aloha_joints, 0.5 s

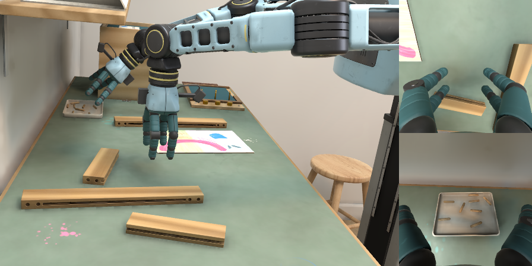R joints 82 34 -108 49 -100 26 -64, 752 -318 59, 71 3 -71, 4 -100 1, 112, tips 19 -94 114, 19 94 113, -19 92 114, -19 -94 114. L joints 88 19 -102 63 -86 78 142, 575 114 61, 0 1 -100, -13 99 1, 61, tips 19 39 131, 19 -39 131, -19 -39 131, -19 39 131. Torso joints 674. Base. Camera 641 1026 396, -16 -94 -31, -99 13 10
[1.533, 0.333, -1.782, 1.105, -1.509, 1.355, 2.471, 0.55, 0.019, 0.039, 0.131, 0.019, -0.039, 0.131, -0.019, -0.039, 0.131, -0.019, 0.039, 0.131, 1.433, 0.590, -1.878, 0.851, -1.742, 0.455, -1.122, 1.00, 0.019, -0.094, 0.114, 0.019, 0.094, 0.113, -0.019, 0.092, 0.114, -0.019, -0.094, 0.114, 0.674, 0.000, 0.000, 0.000]

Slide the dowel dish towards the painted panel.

[1.533, 0.332, -1.782, 1.104, -1.509, 1.355, 2.470, 0.55, 0.019, 0.039, 0.131, 0.019, -0.039, 0.131, -0.019, -0.039, 0.131, -0.019, 0.039, 0.131, 1.377, 0.547, -1.851, 0.761, -1.683, 0.422, -1.213, 1.00, 0.019, -0.094, 0.114, 0.019, 0.094, 0.113, -0.019, 0.093, 0.113, -0.019, -0.093, 0.114, 0.674, 0.000, 0.000, 0.000]
